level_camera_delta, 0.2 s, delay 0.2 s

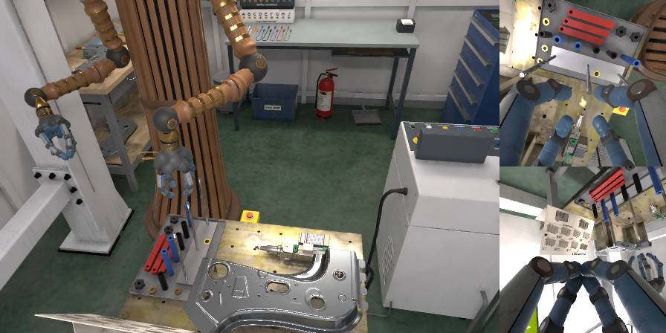R -767 799 1142, 51 58 -64, 74 -67 -2, 6, tips 0 -14 178, 11 -2 179, 1 11 178, -11 -1 179. L -301 847 968, -2 100 -2, -76 0 65, 49, tips 0 35 179, 35 0 179, 0 -34 179, -35 0 179. Base. Camera 1233, -3 62 79, 100 5 0

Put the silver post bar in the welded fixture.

R500500500500500500494t500502499i496500497m500497498r504501498 L515507507502496498499t500500500i500500500m500499500r500500500
